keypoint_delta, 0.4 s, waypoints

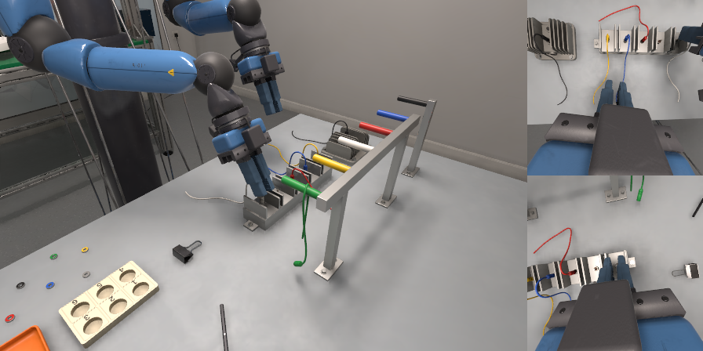R -7 344 465, 38 86 -33, -65 0 -76, 12. L 19 276 692, 29 89 -35, -78 0 -63, 12. Base. Camera 424, -1 56 83, 100 1 0

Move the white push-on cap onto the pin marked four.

R499518500 L500500500504500502497500496 B500500500
